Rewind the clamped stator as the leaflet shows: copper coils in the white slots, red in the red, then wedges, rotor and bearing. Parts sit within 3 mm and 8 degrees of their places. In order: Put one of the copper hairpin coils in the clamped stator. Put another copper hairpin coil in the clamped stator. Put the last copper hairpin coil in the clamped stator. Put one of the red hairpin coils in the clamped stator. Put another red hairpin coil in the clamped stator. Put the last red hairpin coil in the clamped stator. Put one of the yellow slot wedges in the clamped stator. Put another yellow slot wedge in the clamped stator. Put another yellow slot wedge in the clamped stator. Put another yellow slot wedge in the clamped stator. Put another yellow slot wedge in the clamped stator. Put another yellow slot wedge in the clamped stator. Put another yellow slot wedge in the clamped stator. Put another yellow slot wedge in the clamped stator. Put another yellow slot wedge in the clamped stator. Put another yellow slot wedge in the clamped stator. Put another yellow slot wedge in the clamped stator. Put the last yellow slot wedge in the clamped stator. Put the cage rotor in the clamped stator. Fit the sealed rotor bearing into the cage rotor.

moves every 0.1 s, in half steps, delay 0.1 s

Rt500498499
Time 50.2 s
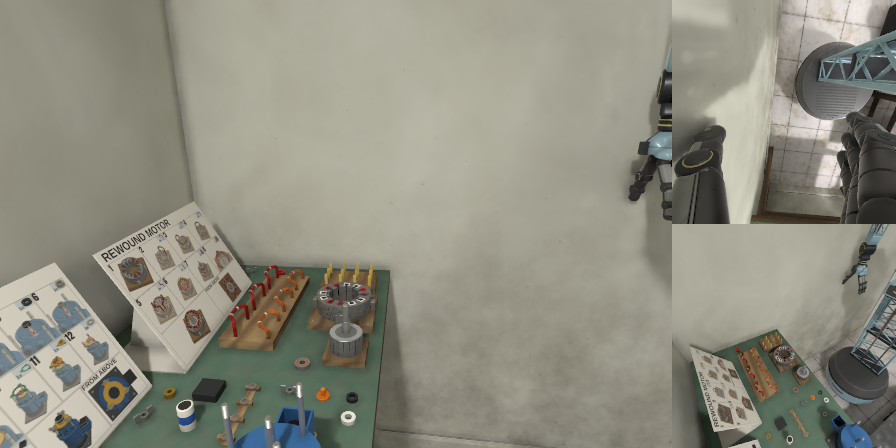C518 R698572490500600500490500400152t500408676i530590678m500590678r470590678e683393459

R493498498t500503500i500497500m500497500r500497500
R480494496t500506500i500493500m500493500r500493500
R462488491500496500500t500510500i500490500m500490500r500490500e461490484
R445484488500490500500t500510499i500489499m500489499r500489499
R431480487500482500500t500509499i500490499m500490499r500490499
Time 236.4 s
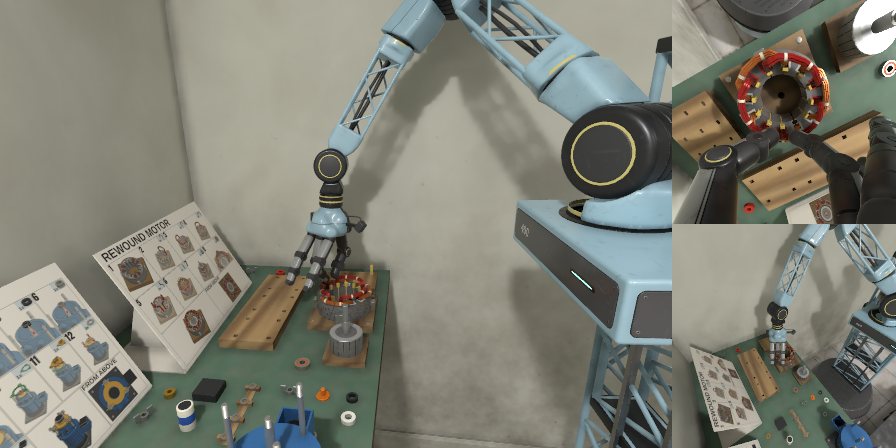C518 R490609483495600492436491424012t500481675i530618663m500516678r470618663e561446484

R504486504500504500500
R515480519500514500500
R532480541500530500500i500502498r500502499
R549488566500548500500
R563500586500562500500
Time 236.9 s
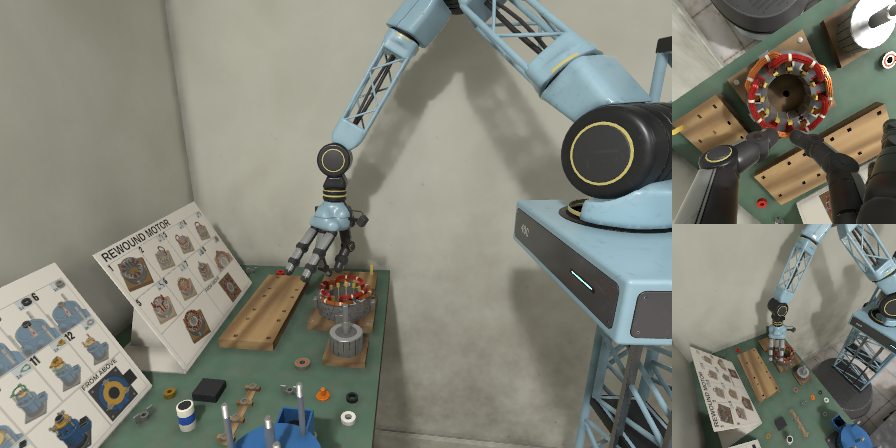C518 R495606489494600494425491435013t500481676i530624657m500517678r470625657e567442483

R568510595500568500500
R572514599500570500500
R571514598500570500500
R568516592501566499500
R557524578503556500500
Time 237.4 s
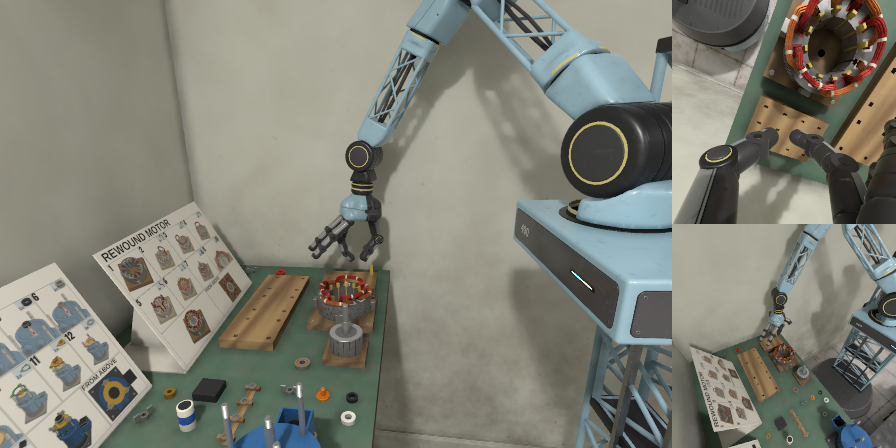C518 R513608514491600498401491492013t500481676i530625657m500517678r470625657e574442486

R540536553503538500500
R523538531501522499500
R508532512
R501520501
hold
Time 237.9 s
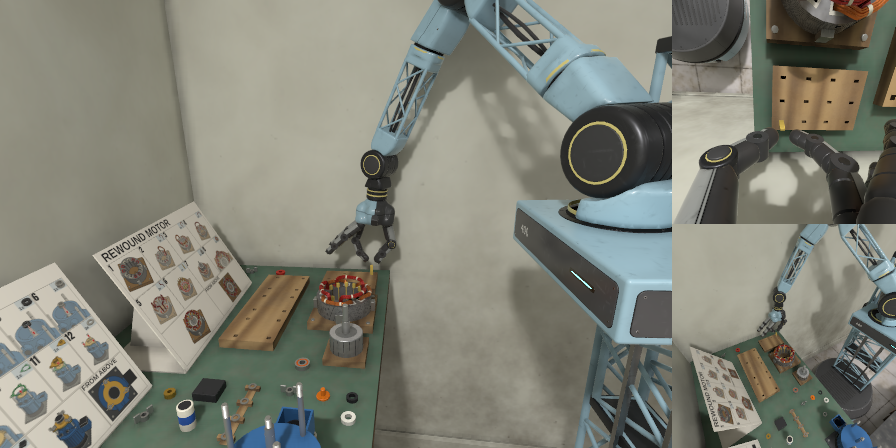C518 R521617524491600501402491517013t500481676i530625657m500517678r470625657e572447490

R499502499
hold
hold
R500502500
R500508500
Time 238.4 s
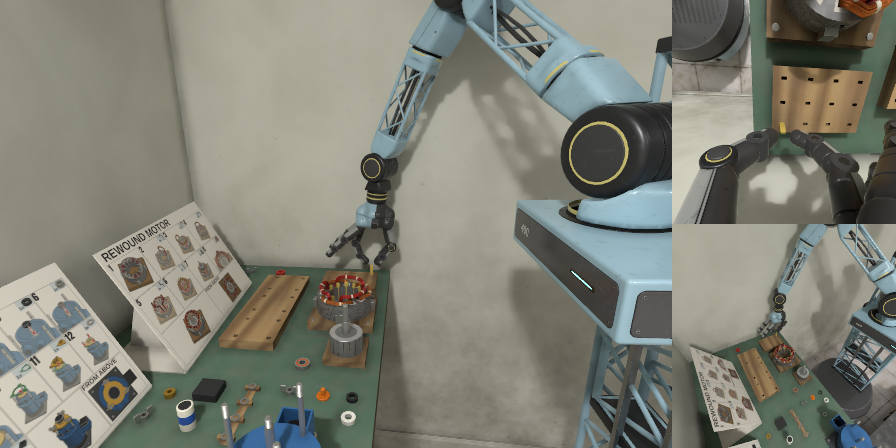C518 R521618524491600501402491517013t500481676i530625657m500517678r470625657e572447490

R500514500500502500500
R500518500
R501516499
R500512497503500500500t500502500m500497500
R499506499t500505500m500494500
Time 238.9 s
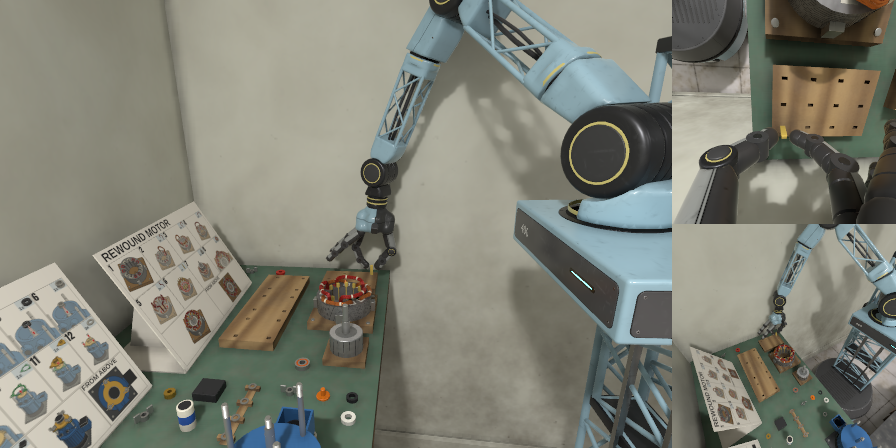C518 R521621524491600502402491518013t500481676i530625657m500517678r470625657e569450491

R499504499t500505500
R501502501t500505500m500494500
Rt500501500m500498499
Rt500505498i500497502m500490496r500497502
Rt500510496i500493506m500483492r500493506
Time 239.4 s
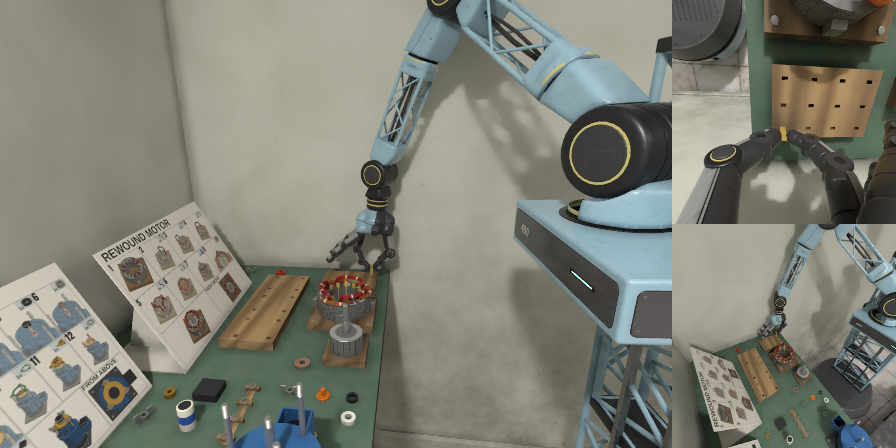C518 R521622524491600502402491518005t500485676i530624657m500512679r470624658e569450491

R500498500t500513494i500493506m500479490r500493506
R500486500i500492506r500492506
R500468500t500514494i500492506m500479490r500492506
R500440500i500492506r500492506
R499416496i500492505r500492505
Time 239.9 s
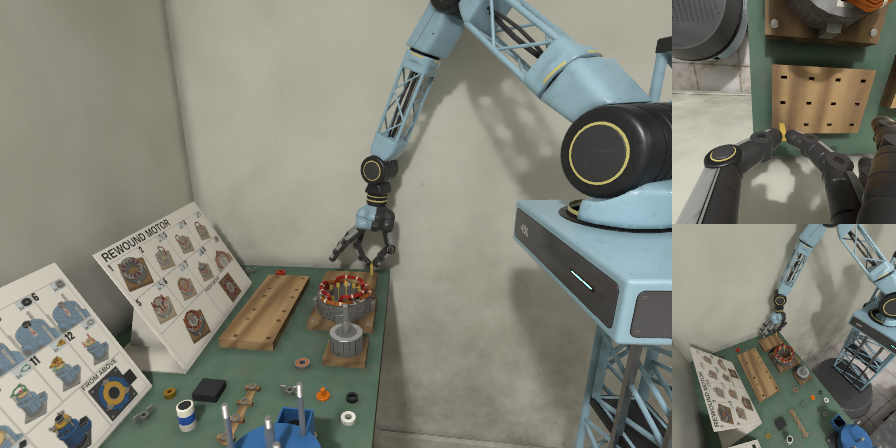C518 R521615524491600503402491518002t500486676i530613666m500511678r470613667e571445488

R492408488499490501500i500492505r500492505e548446467
R484418477497478500500i500492505r500492505e545456472
R468446456499456499500i500492505r500492505e528474480
R451472431500434500500i500492504r500492504e510490491
R440490414500418500500i500493504r500495502e497504503
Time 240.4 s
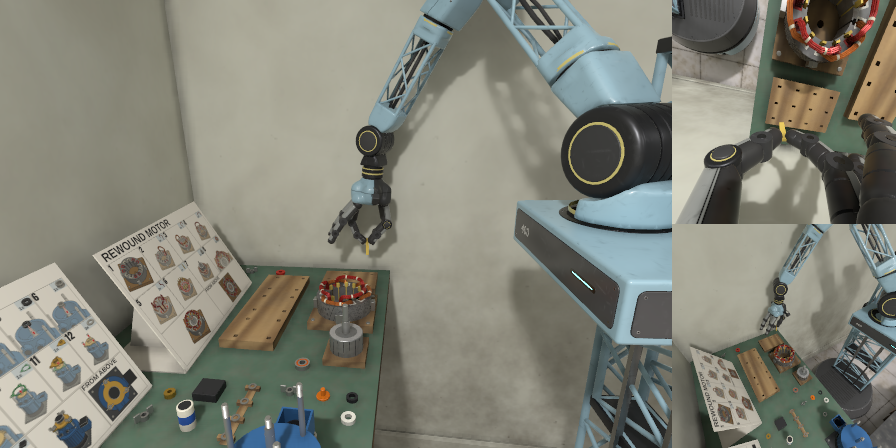C518 R516598517491600500401491494002t500486676i530602673m500511678r470602673e579436481

R436496409500410500500
R432500405500408500500i500496502r500496501
R432502405497408500500
R433502406497408500500
R437502411499412501500
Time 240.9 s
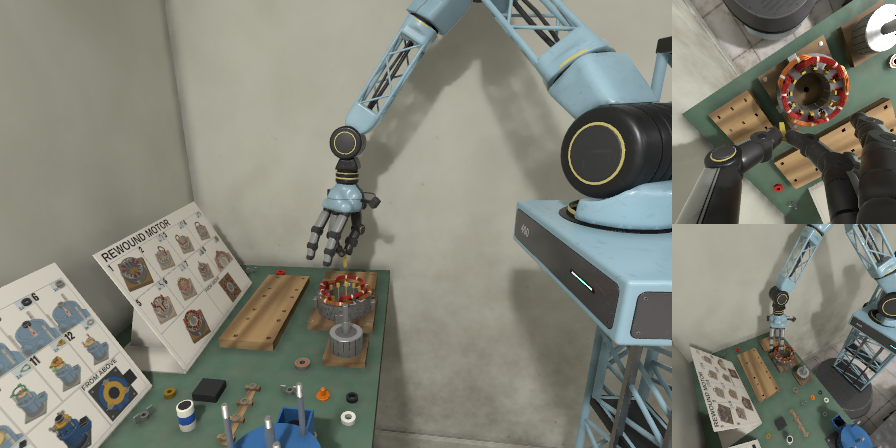C518 R497598490495600493444491417002t500486676i530594677m500511678r470594676e574440483

R447506424499428501500
R460514442500448500500
R477526469500472500500
R491534487499488501500
R500530497e491522517
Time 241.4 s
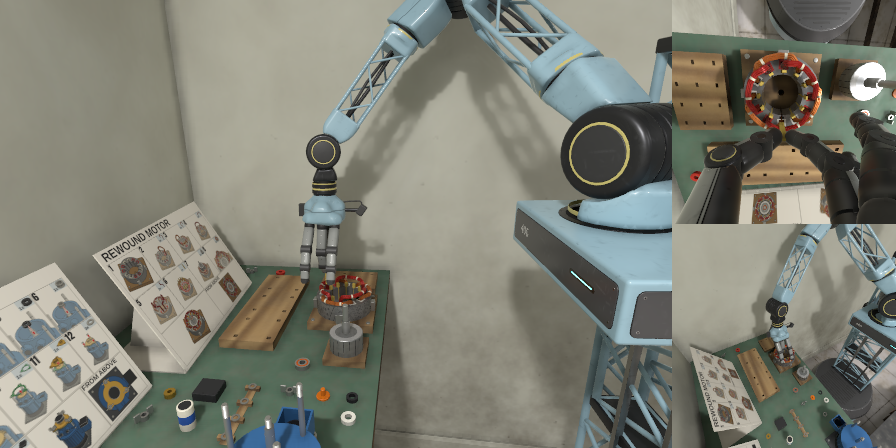C518 R488602478498600491483491402002t500486676i530594677m500511678r470594676e566445485

R501520501e495514510
R500510500e498506504
Re500502500
hold
hold
hold
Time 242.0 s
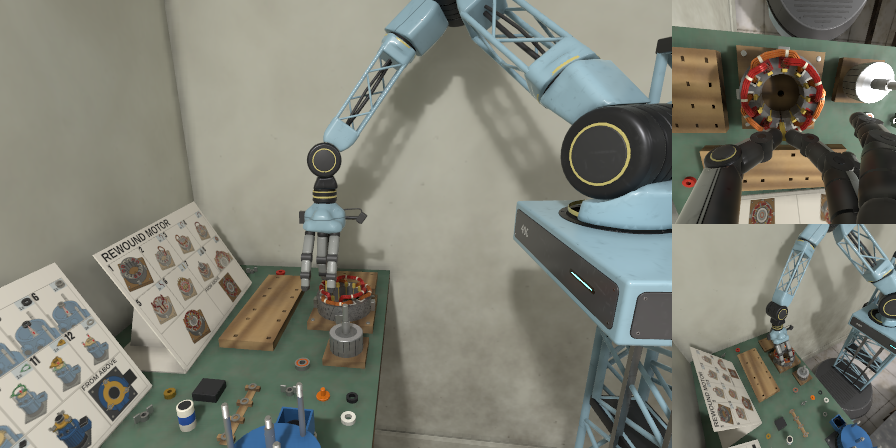C518 R488605478497600491483490402002t500486676i530594677m500511678r470594676e565449488

hold
R501504499
R501508499
R500510500
R500510500
R500512500
R500512500
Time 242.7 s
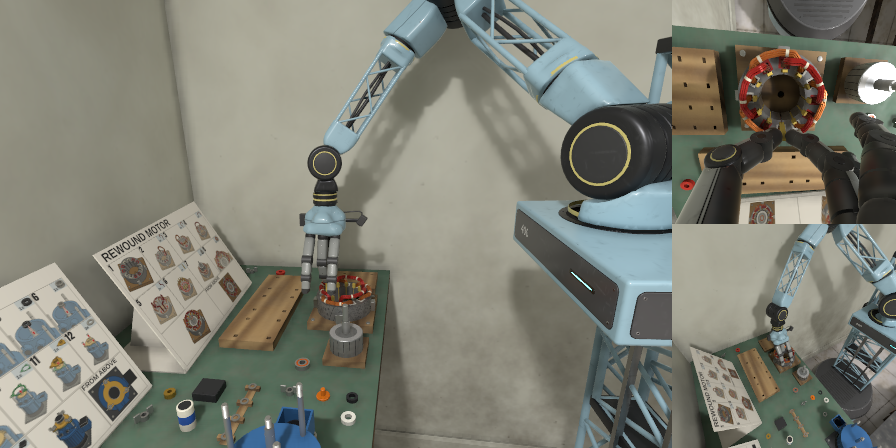C518 R488607478498600491483490402002t500486676i530594677m500511678r470594676e564450488

R500510500
hold
R500500500
hold
hold
hold
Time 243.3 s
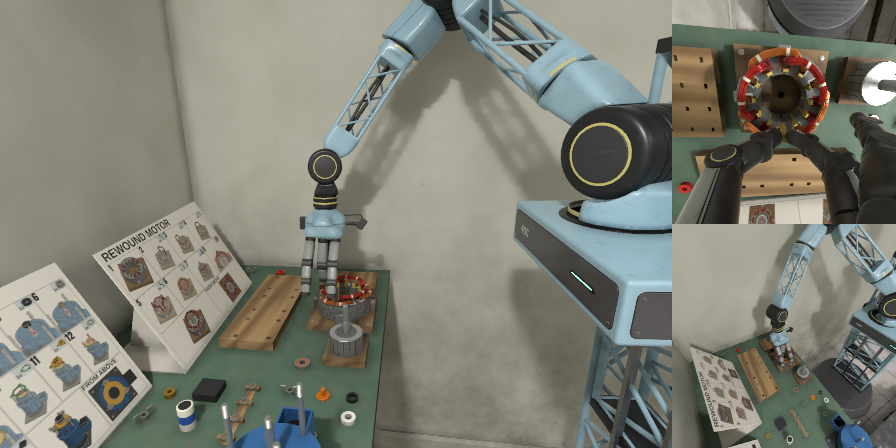C518 R488609478497600491483490402002t500486675i530594677m500511678r470594676e563451488

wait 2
Rt500511495m500482492
Rt500505498m500492497
Rt500499500m500500501
Rm500501500
Rt500499500
R501500501t500498500m500500499
Rt500497500i500502499m500501499r500502499
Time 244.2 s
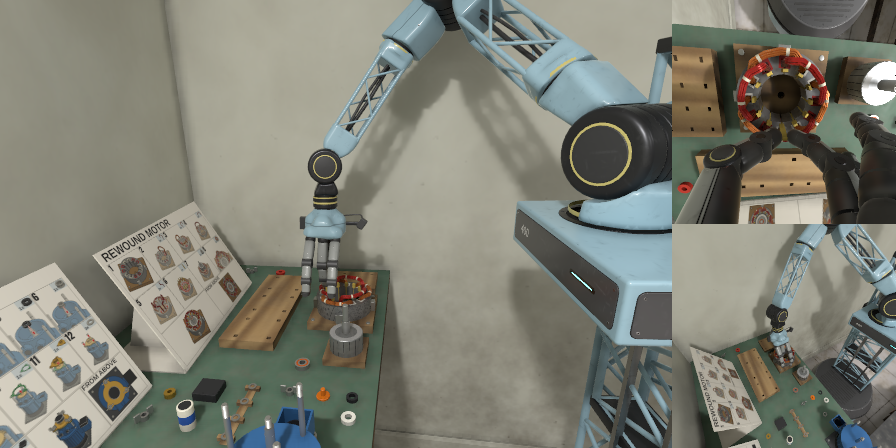C518 R488609478497600491483490402006t500485675i530594677m500514679r470594676e563450488

Rt500494500m500504499
Rt500494500
Rt500494501
Rt500495501m500501500
Rt500495501
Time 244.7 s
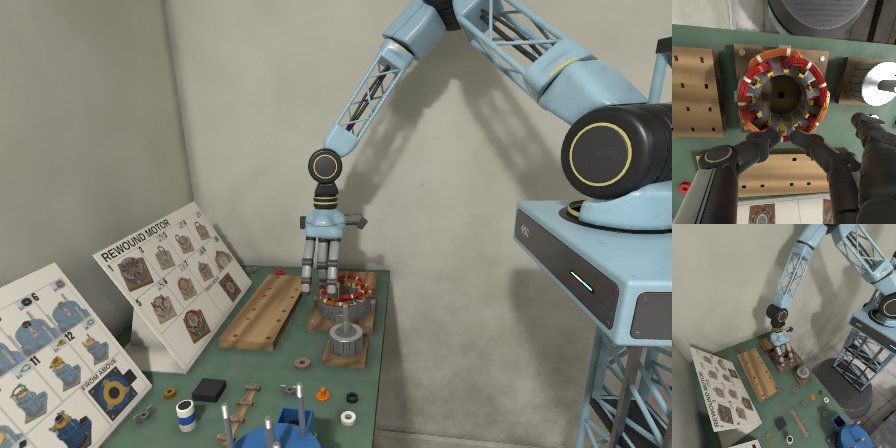C518 R488609478497600491483490402013t500481675i530596676m500518678r470596675e563450488

Rm500499500
hold
hold
R499490499t500499501
R499478499t500502500
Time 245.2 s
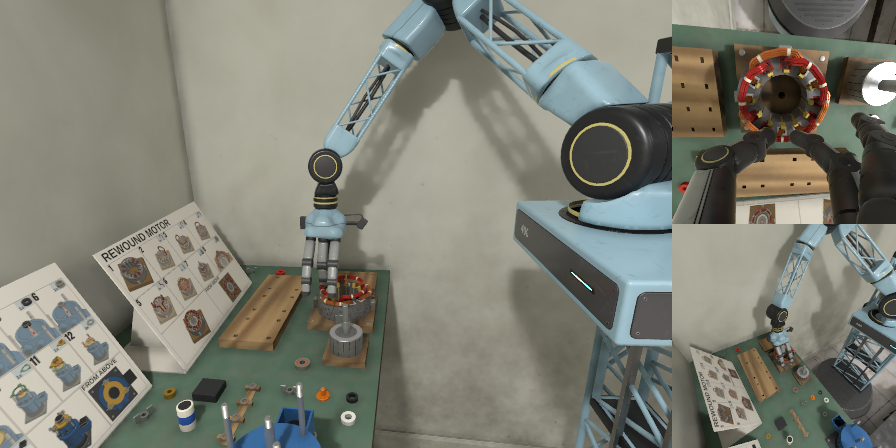C518 R488609478498600491483490402017t500477676i530596676m500517678r470596675e563450488

R501464499t500504500i500512494m500501500r500512494
R500456500i500517490r500519489
R500460500t500502500i500516490
R500472500i500516489r500517489
R500484500i500513490r500512491
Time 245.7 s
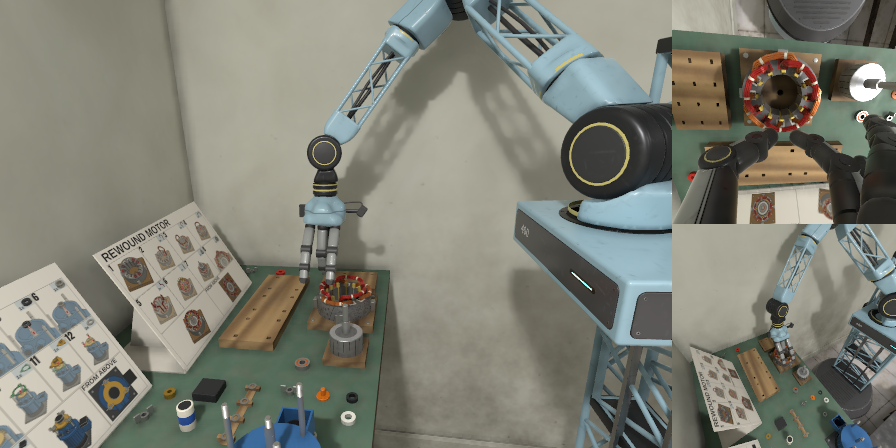C518 R488600477497600491483491402014t500480676i530612667m500518678r470613666e568445485

Ri500510492
R500500500r500503497
Ri500505496r500505496
Ri500503497r500505496
R500500500t500490504i500498501m500510503r500503497
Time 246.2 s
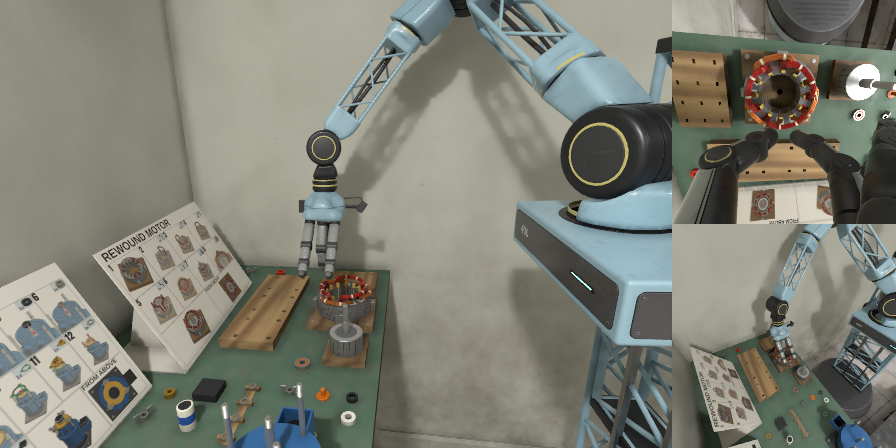C518 R488598478497600491483490402015t500480676i530622659m500518678r470622660e568444485

Rt500467508i500486510m500529506
Rt500446505i500475516m500554504r500501499
Rt500440498i500472516m500552500r500505496
Rt500453493m500542495r500505496
Ri500489505m500526494
